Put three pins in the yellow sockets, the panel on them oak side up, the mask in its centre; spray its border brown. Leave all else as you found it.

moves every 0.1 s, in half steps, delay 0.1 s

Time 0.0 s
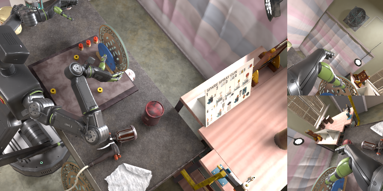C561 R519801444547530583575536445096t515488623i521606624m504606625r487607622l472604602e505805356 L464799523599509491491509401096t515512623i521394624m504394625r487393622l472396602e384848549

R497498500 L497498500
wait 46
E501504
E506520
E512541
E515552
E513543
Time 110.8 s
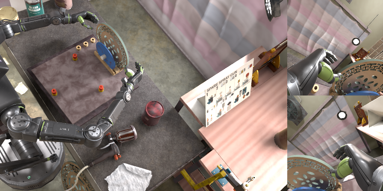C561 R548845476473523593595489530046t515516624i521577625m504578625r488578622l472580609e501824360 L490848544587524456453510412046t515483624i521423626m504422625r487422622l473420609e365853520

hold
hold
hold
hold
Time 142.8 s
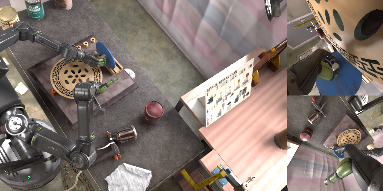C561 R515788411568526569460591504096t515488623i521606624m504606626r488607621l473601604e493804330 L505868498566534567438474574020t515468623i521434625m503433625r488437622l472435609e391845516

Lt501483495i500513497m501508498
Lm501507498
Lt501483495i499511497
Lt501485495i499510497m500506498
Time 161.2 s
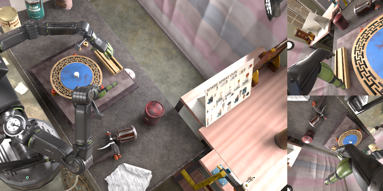C561 R515788403572526565460591507096t515488623i521606624m504606626r488607621l473601604e489804323 L505864501509598519409500542096t515512623i521396625m504394625r487393622l472396602e408836512

B498501438
B498501432
B497501427
B497501423
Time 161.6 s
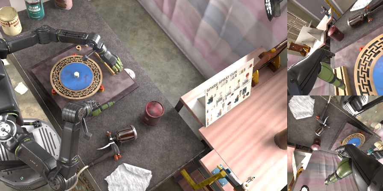C561 R512788379582526551462591514096t515488623i521606624m504606626r488607621l473601604e472804305 L520864477512598517418500558096t515512623i521396625m504394625r487393622l472396602e426836505

B497500421
B497500420
B497501421
B497501425
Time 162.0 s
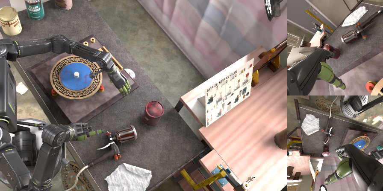C561 R502788348591526531466591522096t515488623i521606624m504606626r488607621l473601604e446804286 L532864442516598514434500575096t515512623i521396625m504394625r487393622l472396602e448836491

B498501430
B498500437
B498500444
B498500454
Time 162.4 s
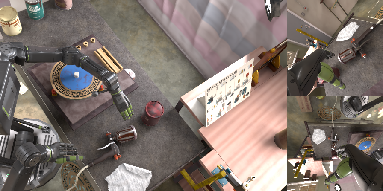C561 R487787324596526511472592529096t515488623i521606624m504606626r488607621l473601604e419804275 L537864409518598510451500587096t515512623i521396625m504394625r487393622l472396602e464836475

B498501463
B499501474
B500500485
hold
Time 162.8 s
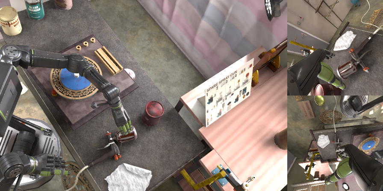C561 R477788312596526499475591532096t515488623i521606624m504606626r488607621l473601604e404804271 L536864390519598508462500592096t515512623i521396625m504394625r487393622l472396602e471836465

hold
hold
hold
hold
